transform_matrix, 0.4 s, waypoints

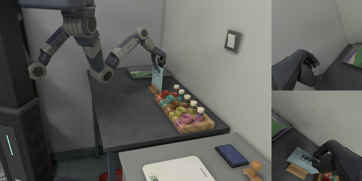R 524 -462 1016, 2 -4 -100, 52 -85 4, 0, tips 15 37 124, 24 52 125, 7 53 125, -10 40 60, -21 40 54. L 567 -43 1111, 41 -21 -89, -91 -3 -41, 28, tips 15 -25 125, 21 -68 126, 4 -68 125, -12 -69 121, -27 -71 109. Base. Camera -696 -636 1451, 87 22 -44, 26 -97 3
right matrix: 0.854 0.520 0.016 0.524 0.520 -0.853 -0.037 -0.462 -0.005 0.040 -0.999 1.016; gripper: 0.000; thumb: 0.015 0.037 0.124; index: 0.024 0.052 0.125; middle: 0.007 0.053 0.125; ring: -0.010 0.040 0.060; little: -0.021 0.040 0.054
left matrix: -0.060 -0.911 0.407 0.567 -0.976 -0.031 -0.214 -0.043 0.208 -0.410 -0.888 1.111; gripper: 0.028; thumb: 0.015 -0.025 0.125; index: 0.021 -0.068 0.126; middle: 0.004 -0.068 0.125; ring: -0.012 -0.069 0.121; little: -0.027 -0.071 0.109
base: 0.000 0.000 0.000

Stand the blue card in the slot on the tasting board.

right matrix: 0.854 0.520 0.016 0.524 0.520 -0.853 -0.037 -0.463 -0.005 0.040 -0.999 1.031; thumb: 0.016 0.052 0.119; index: 0.022 0.045 0.122; middle: 0.006 0.047 0.122; ring: -0.010 0.040 0.058; little: -0.021 0.041 0.052
left thumb: 0.015 -0.025 0.124; index: 0.021 -0.069 0.126
